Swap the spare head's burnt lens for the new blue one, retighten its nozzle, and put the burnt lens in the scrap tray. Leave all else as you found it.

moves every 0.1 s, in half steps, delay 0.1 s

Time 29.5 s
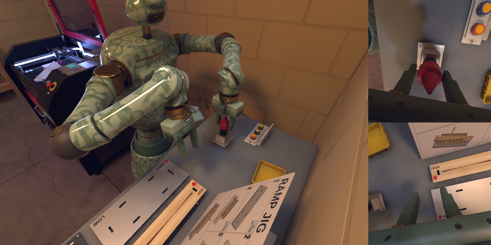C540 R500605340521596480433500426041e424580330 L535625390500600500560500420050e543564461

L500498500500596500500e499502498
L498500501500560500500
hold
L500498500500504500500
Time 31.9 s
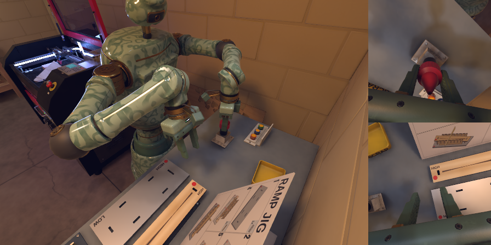C540 R500605340521596480433500426041e424580330 L535624390501600500518500598040e544571462

L497496499501394502500
L497496499501396502500e499520498
L497496499501396502500
L497496499499394503500
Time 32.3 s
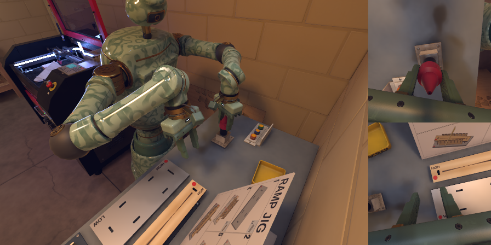C540 R500605340521596480433500426041e424580330 L535624390501600500445500583040e544574461

L497494499499396503500
L497494499501396502500
L497494499501396502500
L497500499500402500500
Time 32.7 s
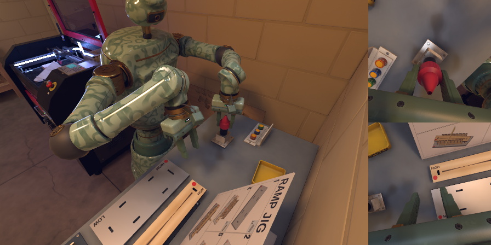C540 R500605340521596480433500426041e424580330 L535623390500600500402500521040e544578461

L500500500500438500500
hold
hold
hold
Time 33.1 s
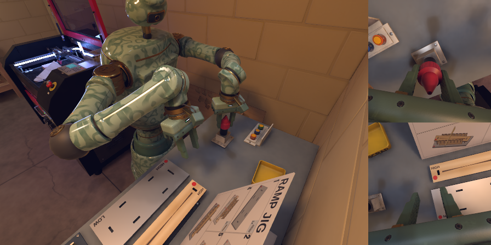C540 R500605340521596480433500426041e424580330 L535624390500600501401500484040e543580461

R510500517500496500500 L498480501
R524502534500490500500 L499460503497500499500
R538506554500482500500 L504448519494506497500
R547508570502478499500 L510448538491512492500
R555508579502476499500 L517468569490516490500e553502571
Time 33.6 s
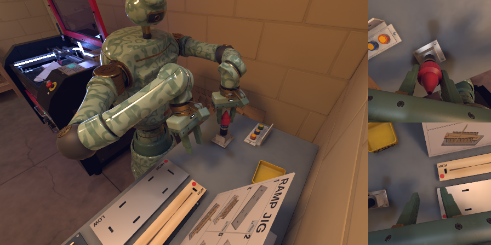C540 R505606346522596482439500421041e430580331 L535617391501600498401501486040e545576462

R557508583500474500500 L523490593487518489500
R560508583500472500500 L526502605486520487500
R560508583501472497500 L526502610488520486500
R557508583501474497500 L524504606490518487500
